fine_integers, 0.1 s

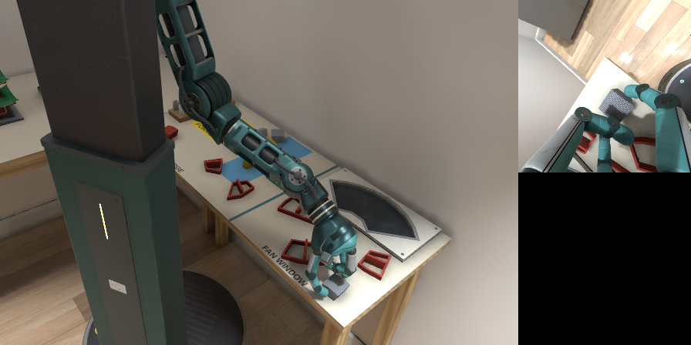R -60 -500 40, -17 -37 -91, 38 83 -41, 60, tips 0 30 107, 37 21 152, -37 21 153. Base. Camera -688 -501 759, 76 25 -60, 35 -93 6
-6034,-50025,4044,-6398,-29180,6172,5983,0,2967,10666,3697,2134,15241,-3663,2115,15274,0,0,0

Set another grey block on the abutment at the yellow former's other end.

-6033,-50069,2996,-6406,-29183,6198,6016,0,2971,10641,3704,2138,15235,-3664,2131,15268,-1,0,-1
